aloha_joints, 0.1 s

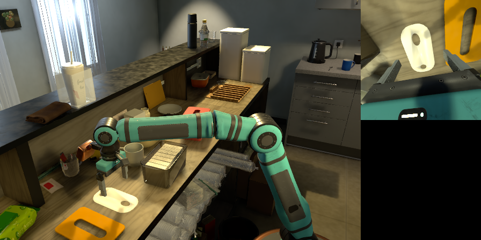R joints -24 18 74 0 88 32, 771 321 93, 0 0 -100, 14 99 0, 110. Base. Camera 210 1043 774, 33 -84 -43, -93 -36 -2
[-0.423, 0.314, 1.286, 0.005, 1.540, 0.567, 1.00, 0.000, 0.000, 0.000]

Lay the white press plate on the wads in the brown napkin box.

[-0.415, 0.306, 1.292, 0.001, 1.542, 0.558, 1.00, 0.000, 0.000, 0.000]
